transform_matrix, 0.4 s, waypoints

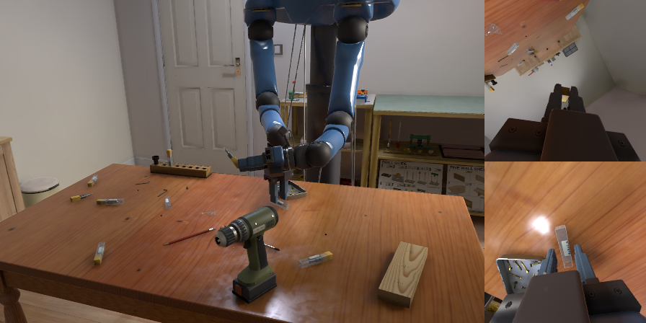R 491 168 780, 0 0 -100, 98 -22 0, 34. L 699 187 965, 60 -79 -13, 64 38 67, 16. Base. Camera 1563 930 1367, -72 -62 -32, -64 76 -3
right matrix: 0.219 0.976 -0.001 0.491 0.976 -0.219 0.003 0.168 0.002 -0.001 -1.000 0.780; gripper: 0.034
left matrix: 0.479 0.637 0.604 0.699 0.488 0.379 -0.786 0.187 -0.729 0.672 -0.129 0.965; gripper: 0.016
base: 0.000 0.000 0.000

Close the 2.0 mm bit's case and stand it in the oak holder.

right matrix: 0.219 0.976 0.001 0.491 0.976 -0.219 0.004 0.168 0.004 0.000 -1.000 0.763
left gripper: 0.000
